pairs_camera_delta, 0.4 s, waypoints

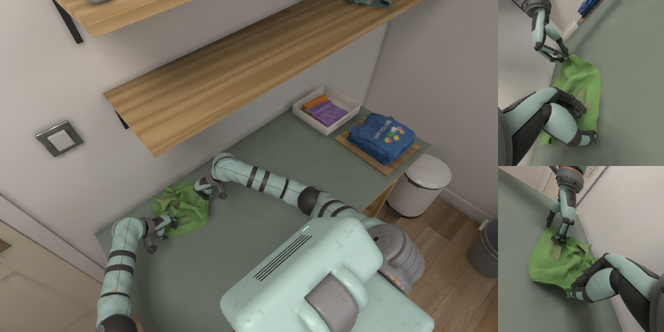R -158 115 1039, 7 62 78, -99 -8 15, 0, tips 12 30 105, 16 40 105, 4 41 105. L -283 235 1018, 8 61 79, -52 70 -49, 34, tips 13 -16 104, 18 -62 106, 3 -63 105. Base. Camera 1720, -7 -62 -78

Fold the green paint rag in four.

R: position x=+0 y=+0 z=+0 thumb thumb_x=+3 thumb_y=+17 thumb_z=-6 index index_x=+0 index_y=-9 index_z=-4 middle middle_x=+0 middle_y=-4 middle_z=-2 | L: position x=-6 y=+0 z=+9 rotation rx=+0.3 ry=-0.2 rz=+0.2 grip=-1 thumb thumb_x=+0 thumb_y=+0 thumb_z=+0 index index_x=+0 index_y=+0 index_z=+0 middle middle_x=+0 middle_y=+0 middle_z=+0 | base forward=+0 left=+0 turn_left=+0.0
